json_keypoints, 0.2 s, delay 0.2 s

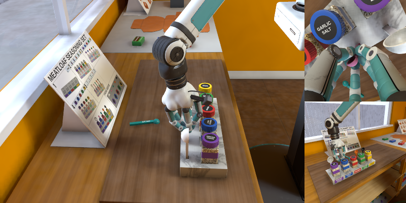R 526 421 106, -20 -2 -98, 98 -4 -20, 7, tips 0 -12 147, 12 -5 149, 6 9 148, -7 9 149, -12 -4 149. Base. Camera 545 1164 660, 9 -84 -53, -100 -8 -4
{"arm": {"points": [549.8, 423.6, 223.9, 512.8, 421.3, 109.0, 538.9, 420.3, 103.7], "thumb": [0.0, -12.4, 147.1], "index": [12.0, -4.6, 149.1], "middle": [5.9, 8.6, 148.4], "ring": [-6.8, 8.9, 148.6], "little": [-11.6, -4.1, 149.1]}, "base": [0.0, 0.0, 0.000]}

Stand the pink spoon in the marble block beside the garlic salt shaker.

{"arm": {"points": [550.2, 423.8, 219.1, 516.6, 421.2, 103.5, 536.2, 420.5, 99.5], "thumb": [0.0, -10.4, 146.0], "index": [1.1, 1.2, 143.1], "middle": [-1.1, 0.2, 142.5], "ring": [1.1, 0.0, 142.5], "little": [-0.7, 1.0, 143.1]}}
